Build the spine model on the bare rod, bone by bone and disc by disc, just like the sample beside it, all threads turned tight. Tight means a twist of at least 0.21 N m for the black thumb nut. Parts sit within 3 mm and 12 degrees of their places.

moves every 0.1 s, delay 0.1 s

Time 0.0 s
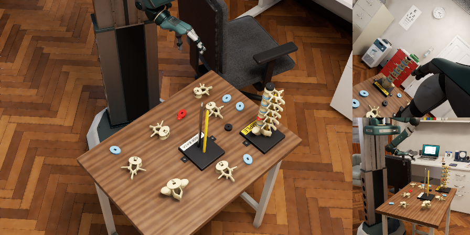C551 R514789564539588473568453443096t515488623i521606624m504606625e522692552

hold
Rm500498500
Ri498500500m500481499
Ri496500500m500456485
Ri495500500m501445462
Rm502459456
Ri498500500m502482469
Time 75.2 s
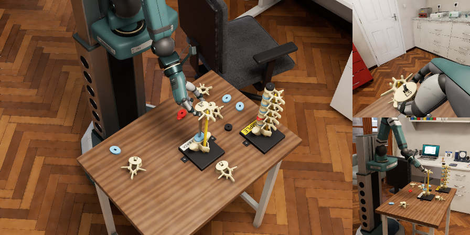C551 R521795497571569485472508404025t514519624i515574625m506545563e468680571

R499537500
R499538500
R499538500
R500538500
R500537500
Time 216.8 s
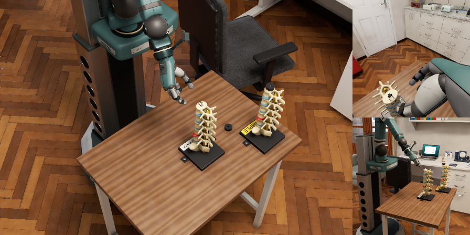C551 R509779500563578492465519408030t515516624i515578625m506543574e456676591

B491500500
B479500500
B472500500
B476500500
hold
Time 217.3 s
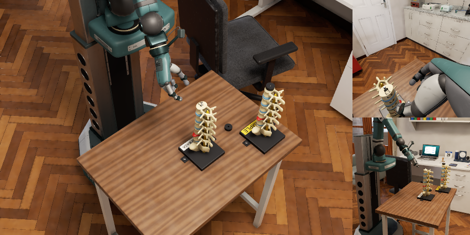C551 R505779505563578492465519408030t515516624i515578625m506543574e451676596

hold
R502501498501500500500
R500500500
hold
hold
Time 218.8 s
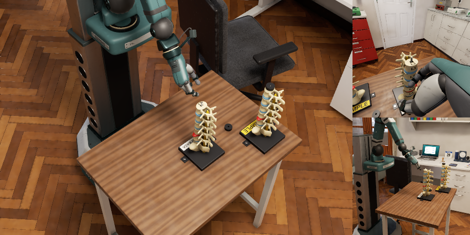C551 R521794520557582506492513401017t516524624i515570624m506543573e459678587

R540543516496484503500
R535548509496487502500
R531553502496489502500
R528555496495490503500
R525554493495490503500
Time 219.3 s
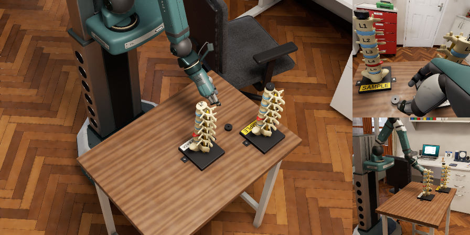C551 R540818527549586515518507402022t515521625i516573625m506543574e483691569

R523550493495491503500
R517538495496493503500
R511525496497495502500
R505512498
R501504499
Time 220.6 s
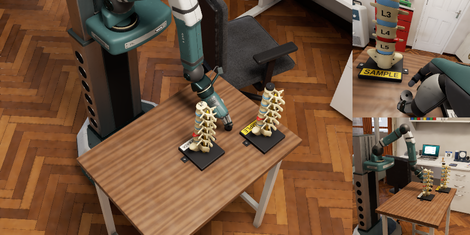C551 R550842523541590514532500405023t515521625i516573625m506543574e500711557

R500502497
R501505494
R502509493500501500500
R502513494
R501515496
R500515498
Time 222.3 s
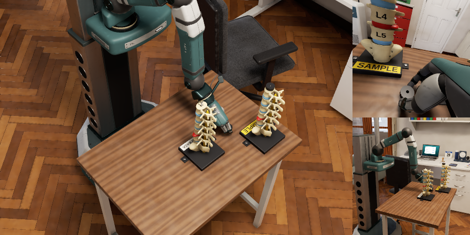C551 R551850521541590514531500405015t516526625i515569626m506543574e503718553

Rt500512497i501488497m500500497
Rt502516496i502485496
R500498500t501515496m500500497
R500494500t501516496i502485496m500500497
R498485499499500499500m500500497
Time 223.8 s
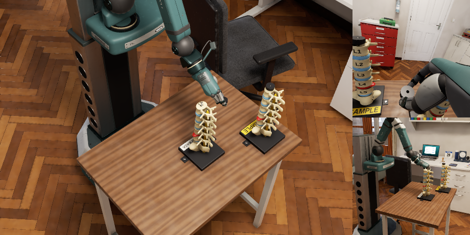C551 R541801514551586502520491402013t515528624i515567625m507545563e476686572

R478452478504506505500
R474460475505507506500
R470470472504508505500
R470483473503508504500
R474495478502507502500
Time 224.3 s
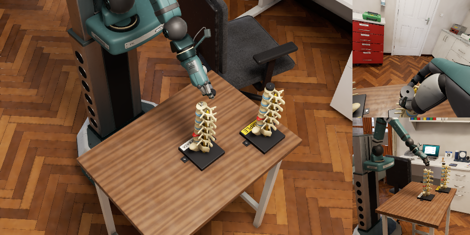C551 R528780502545589502508499400013t515528624i515567625m507545563e460679585

R482503486501505501500
R491505493
R497504497
hold
R499501499
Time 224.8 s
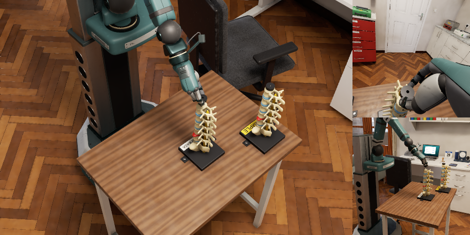C551 R522781497544590501502500400013t515528624i515567625m507545563e459679583

hold
hold
R500501500
R500502500499500500500
R500504500
R499506501
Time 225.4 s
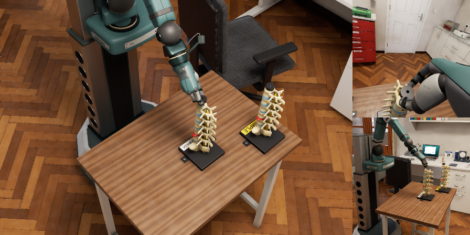C551 R521782497544590500502499400013t515528624i515567625m507545563e459679583

R500505500
R500503500
hold
hold
hold
R500502500
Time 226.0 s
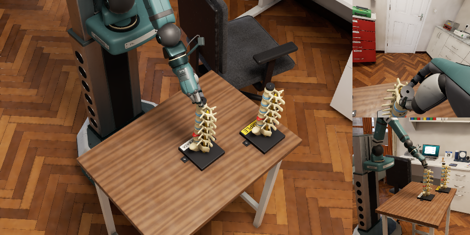C551 R521783497544590500502499400013t515528624i515567625m507545563e460680582

R500503500
R500504500
R500505500
R500504500
R500503500
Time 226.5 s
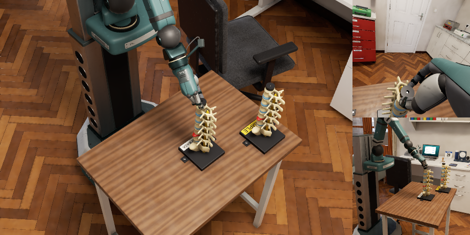C551 R521785497544590500502499400013t516528624i515567625m507545563e461680581

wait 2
R500500500500500500500t500508498i501492498
R500499500t499500500i499500500
Rt500498500i500502500
R500499500t500496500i500504500
Rt500489500i501510500m500499503
Rt500477500i501522500m500500506
Rt500478500i500520500m500500506
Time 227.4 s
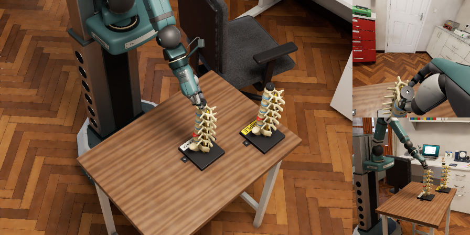C551 R521785497544590500502499400020t515523625i515572625m507544563e461680580

Rm500500506
Rm500500505
R500499500499499501500t500499500m500499504
R500500501496494505500
R500501503492487510500m500500502
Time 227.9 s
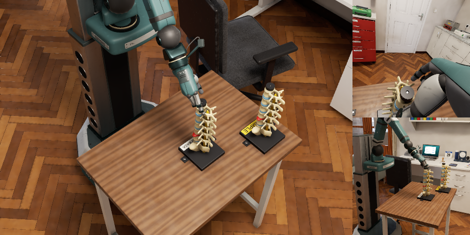C551 R521785497544590500503499400052t515501625i515592625m507544573e461680581

R500503506488480515500
R501503508485475518500
R501503509484474519500
R500504509486477517500
R497503509491485512500
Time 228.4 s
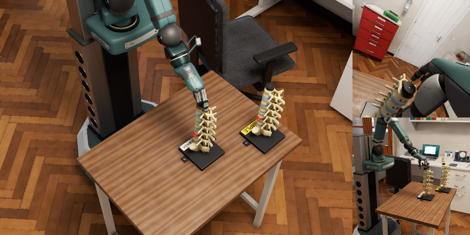C551 R520787499520598490541483410051t515502625i515592625m507544574e461680582

R496502508496493505500
R496502507
R496501505500500500500
R493501502500501500500i500498500
R488500501500502500500i500495501
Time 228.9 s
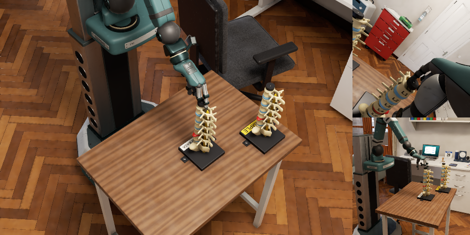C551 R518788503511598483555480419053t515502625i515596625m507544575e460679584

R486500503501503500500
R486500507i500490502
R490500511i500488502
R495500515i502486502
R501501516500498500500i503486502
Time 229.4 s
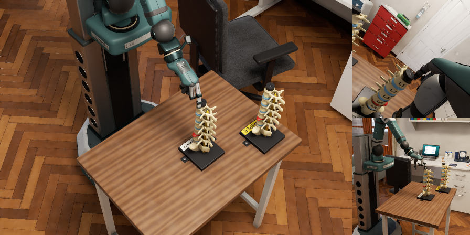C551 R513788504510598484552481417054t515502625i512598624m507544575e457678587

R507501514500496500500i504490501
R513501510500496501500i504495501
R515500505500496500500i501504500
R514500500i500507500
R513500495500498500500i499508499
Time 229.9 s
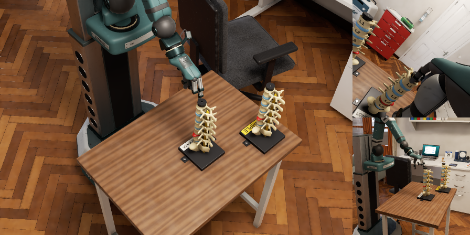C551 R516788510511598484556481420047t515502625i516585626m507544575e457678588

R510500490500500500500i499509499
R505500486i499510499
R498499485500502500500i498510499
R493499486500503500500i498508498
R488499489500504499500i497504498
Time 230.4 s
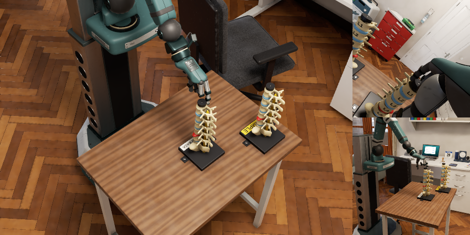C551 R520788506510598484557481420052t515502625i517593626m507544575e460679585

R485500494500504499500i497500499
R484500500500503500500i497497500
R485499505500503500500i498493501
R489499510500501500500i499491502
R493500514i501489502
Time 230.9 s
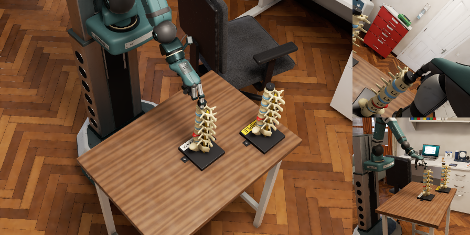C551 R514788504510598484552481417055t515502625i513601623m507544575e458678586

R500500515500498500500i503488503
R507500514500497500500i504488502
R514501511500496500500i504492502
R518502507500495501500i504497501
R516501500i503501500
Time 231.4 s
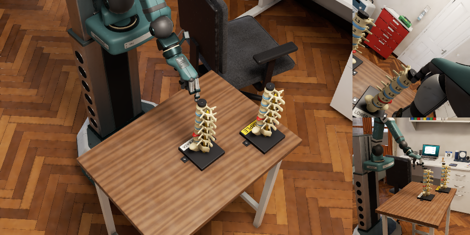C551 R514788509511598484554480418048t515502625i514586626m507544575e456678589

R512500495500498500500i502505500
R509500491i501507500
R506500488500501500500i500508500
R499500486500502500500i499508499
R493499486500503500500i499508499
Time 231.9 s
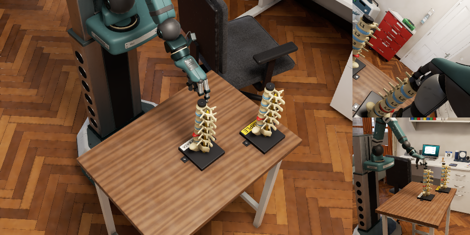C551 R520788507511598484557481420048t515502625i518587627m507544575e459679586

R488499490500504499500i498506499
R484499495500504499500i497502499
R484500500500503500500i497498499
R485499505500502500500i497493500
R488499510i496489501
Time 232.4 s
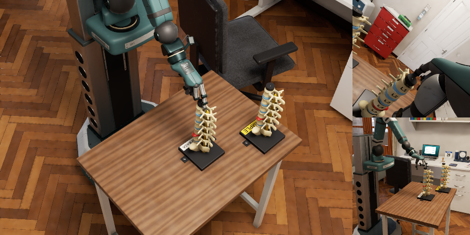C551 R515788503510598484553481417056t515502625i517602623m507544575e458678586

R492500515i498487502
R499500516500498500500i501485503
R506500515500497500500i503489502
R513500512500496500500i504491502
R518502508500495501500
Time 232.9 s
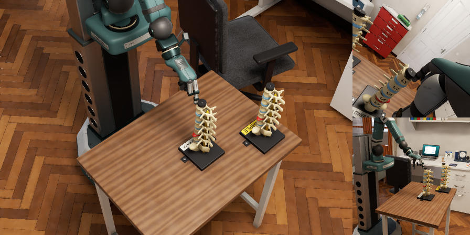C551 R512788508511598484553480417050t515502625i512590625m507544575e456678589

R517501501500496501500i503501501
R513501495i502503500
R509500490i501506500
R506500487500501500500i500508499
R499500486500502500500i499509499
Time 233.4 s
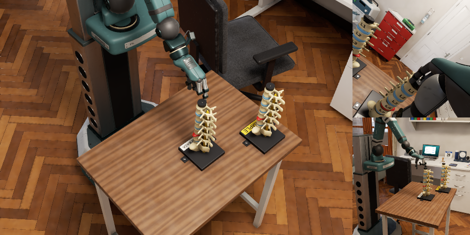C551 R519788508511598484557481420047t515502625i517584626m507544575e459678587

R493499487500503500500i498510499
R488499490500504499500i498508499
R485499495500504499500i497504499
R484499500500503500500i497500499
R485499505i497496500
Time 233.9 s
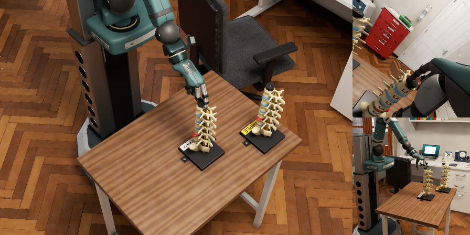C551 R517788503510598484554481418054t515502625i517599625m507544575e459679585

R489500510i498492501
R493500514i500490502
R499500515500498500500i502488503
R506500515499497500500i504487503
R513501512500496500500i504491502
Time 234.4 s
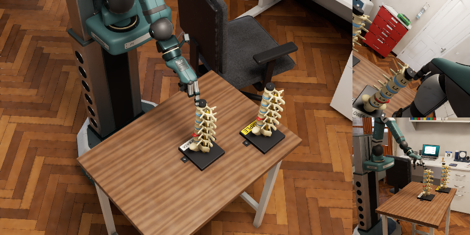C551 R512788507510598484552481417053t515502625i511595624m507544575e456678589

R519502508500495501500i505495501
R518501501500496501500
R513500495i502504500
R509500491i501506499
R506500489i500507499
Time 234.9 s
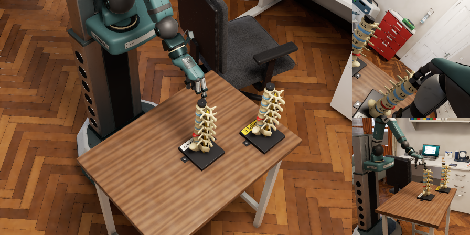C551 R518788509511598484557481420047t515502625i517584626m507544575e458678587

R502500491i499509499
Ri498509499
R499499498500501499500i498508499
Ri498506499
Ri497503499
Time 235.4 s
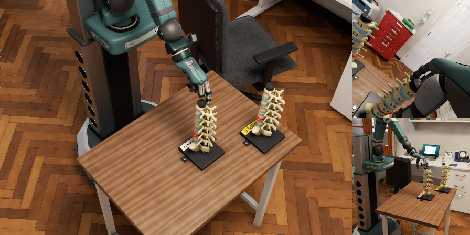C551 R520788506511598484557481420051t515502625i517593625m507544575e460679585

hold
Ri498499500
R498500500i498498500
hold
Ri499497501
Ri499496501
Ri499495501
hold
R496500497500501500500i499494501
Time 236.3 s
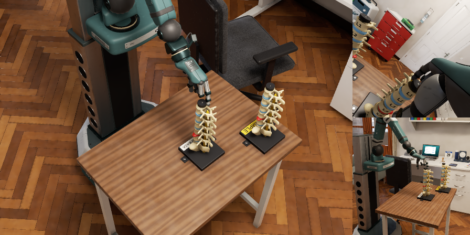C551 R520788506511598484557481420053t515502625i515595625m507544575e460679585

R493500493500502500500i499494500
R489500491500503500500i499494500
R485500492500504500500i498493500
R483500498500504500500i498491501
R483500504i498489501
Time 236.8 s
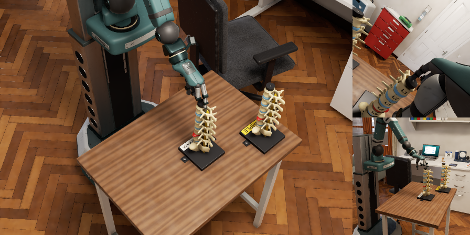C551 R517788503510598483554480418054t515502625i516597624m507544575e459679584

R486500510i499487501
R491500514i501486502
R497501515501499500500i502486502
R503501515501498500500i503489502
R509500511500497500500i502497501
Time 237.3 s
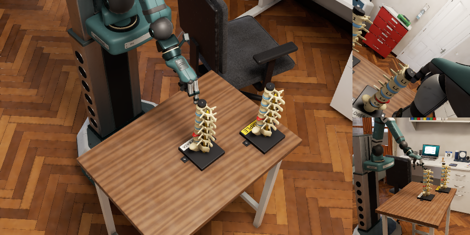C551 R512788508510598484553481417047t515502625i514585626m507544575e456678588

R512500507500496500500i501505500
R513500502500497500500i501508499
R513500497500498500500
R511500492i500508499
R508500487i500510499
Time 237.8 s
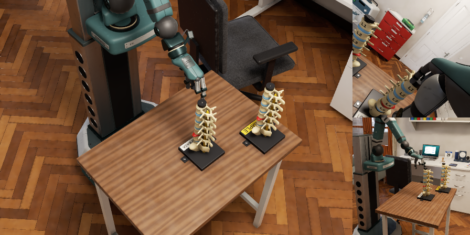C551 R518788510511598484557481420047t515502625i516585626m507544575e457678588

R502500485500501500500i499511499
R496500484500503500500i498512499
R490500486500504499500i497513498
R486499490500504499500i495508498
R483499495500504500500i494503499
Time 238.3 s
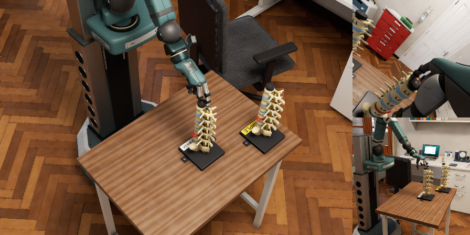C551 R518788504510598484555481419054t515502625i518599625m507544575e460679585

R484500502500503500500i496497500
R488500508i498494501
R492500511i500492501
R496500513500499500500i502489502
R503501514500498500500i503488502
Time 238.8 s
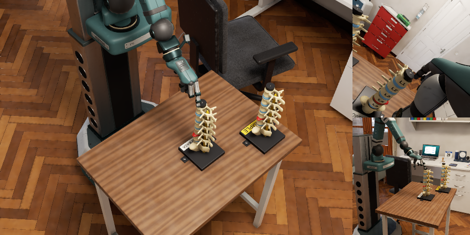C551 R512788506510598483552480417056t515502625i511602623m507544575e457678587

R509502513501496501500i504487503
R515502511501495501500i505485503
R521502510500495501500i506483504
R525502507500494501500i507481503
R528503504i507481503
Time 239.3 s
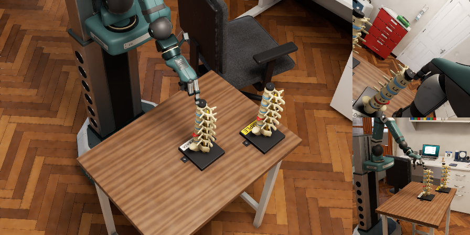C551 R512787507512598483552479417054t515502625i511598624m507544575e456678589

R527504502i508483502
R523505501501495503500
R513505500501497503500i508484502
R500506497502500502500
R494507498502501502500
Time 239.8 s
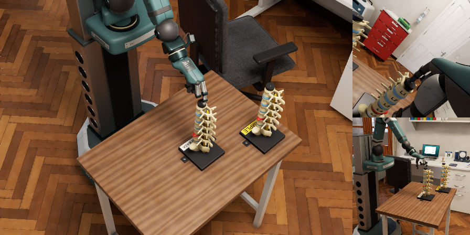C551 R517786503512598482554478419049t515502625i517589626m507544575e459678586

R491508502502502502500i503491501
R488508505i501492501
R487507509i499490500
R490507512
R494505514502499501500i495482501
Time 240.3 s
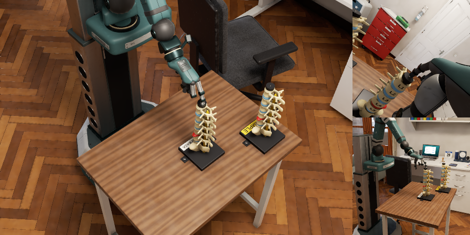C551 R514787505511598482552479417056t515502625i523602624m507544575e457678588

R498503516502498501500i495476502
R503504515502497501500i496474502
R511505510502496502500i499476501
R515506505503496502500i500477501
R516506502i504478501
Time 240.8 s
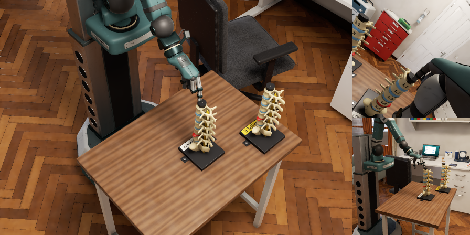C551 R514786509512598482555478419052t515502625i511593624m507544575e456677590

R517508499
R514509494
R511510493503499503500i505489501
R506511493503500503500i504495501
R503512493i504502502
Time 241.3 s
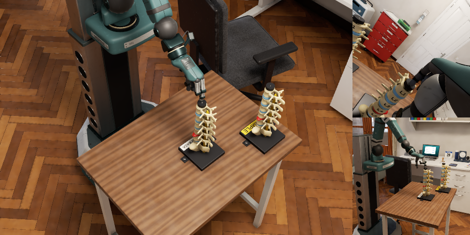C551 R518785505513597481554477419042t515502625i514575625m507544575e458678587

R504512494503500502500i503508502
R506512494502498504500i503514502
R509511492500494507500i502519501
R510510492495488511500i502525501
R511510494489481516500i501531500
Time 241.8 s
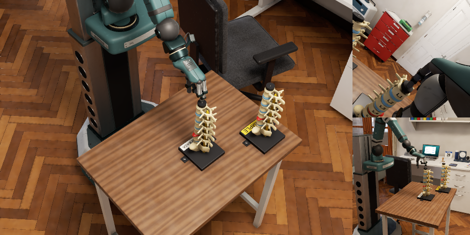C551 R518784502509597479559478423038t515502625i517567624m507544575e459679585

R511509495484477519500i501538499
R512509495482475521500i501544498
R512509495481475521500i501549496
R506504498480476521500i498503499
R502499502481478518500i498486502
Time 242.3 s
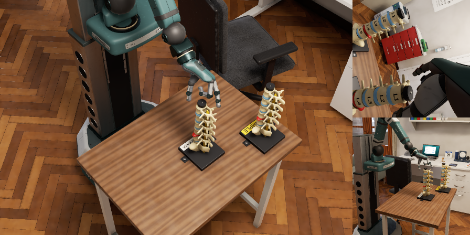C551 R522787499492585448591485461060t515502625i518610622m507544575e462680583

R503501501483482516500i498484503
R503503499487487512500i499491501
R501503500493493507500
R500502501497497503500
hold
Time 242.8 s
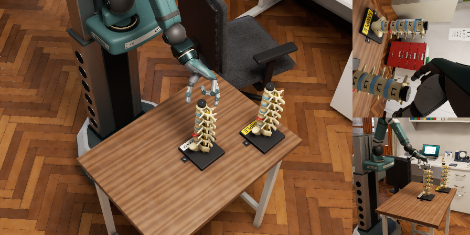C551 R522787498490569428599500486051t515502625i515592625m507544575e464680582

R500501500
hold
hold
Rt500503499i500493500
hold
Rt500504500i500494500
